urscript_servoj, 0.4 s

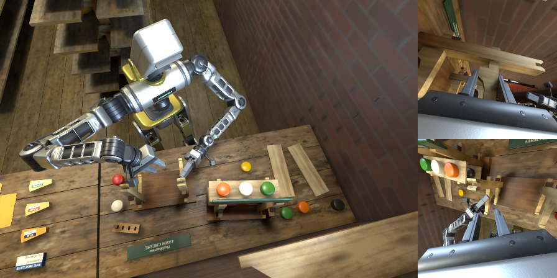R joints 133 67 -102 117 -59 80 65, 379 -199 375, 23 39 -89, -15 -89 -43, 31. L joints 48 27 -77 109 -6 -8 149, 416 -128 199, 36 -93 -2, 1 -1 100, 39. Torso joints 446. Base. Camera 667 -215 1119, -32 29 -90, 61 79 4
servoj([2.3171, 1.1628, -1.7732, 2.0470, -1.0339, 1.3971, 1.1332]) # right
rq_move(183) # right
servoj([0.8331, 0.4776, -1.3509, 1.8958, -0.1106, -0.1462, 2.6006]) # left
rq_move(164) # left
set_torso([0.446])
set_base([0.000, 0.000, 0.0000])

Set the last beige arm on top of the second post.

servoj([2.3164, 1.1625, -1.7735, 2.0455, -1.0338, 1.3972, 1.1318]) # right
servoj([0.8571, 0.4558, -1.3611, 1.8550, -0.0930, -0.1367, 2.6042]) # left
rq_move(187) # left
